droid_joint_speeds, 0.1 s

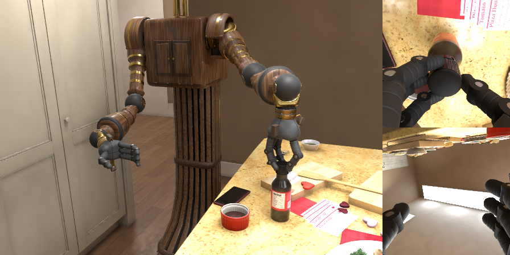R joints 26 -12 58 -102 52 -4, 703 75 145, 51 85 -9, -86 52 1, 89, tips 0 -54 145, 23 53 147, 0 53 147, -23 53 147. L joints 57 35 36 18 -98 -145, 632 609 187, 0 0 -100, 46 89 0, 32, tips 0 24 145, 23 -11 146, 0 -26 146, -23 -7 146. Torso joints 936. Camera 1602 759 597, -87 -40 -29, -41 91 -3

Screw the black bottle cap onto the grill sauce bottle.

[-0.02, 0.01, 0.04, 0.00, 0.01, 0.02, 0.29, 0.000, 0.000, 0.000, 0.000, 0.000, 0.000, 0.000, 0.000, 0.000, 0.000, 0.000, 0.000, -0.06, 0.01, 0.12, 0.04, -0.05, 0.03, 0.86, 0.000, 0.000, 0.000, 0.000, 0.000, 0.000, 0.000, 0.000, 0.000, 0.000, 0.000, 0.000, 0.000]
